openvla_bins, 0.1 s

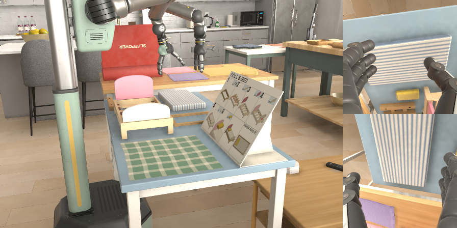R 0 -273 1885, 30 88 36, -91 37 -16, 126, tips 0 -75 145, 23 74 147, 0 74 147, -23 74 147. L 174 -274 1936, 3 95 30, 5 30 -95, 77, tips 0 48 145, 23 -46 147, 0 -46 147, -23 -46 146. Base. Camera 534, -3 -95 -31

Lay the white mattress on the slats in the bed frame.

128 136 131 128 128 128 255 128 128 128 128 128 128 128 128 128 128 128 128 128 136 130 128 128 128 158 128 128 128 128 128 128 128 128 128 128 128 128 128 128 128
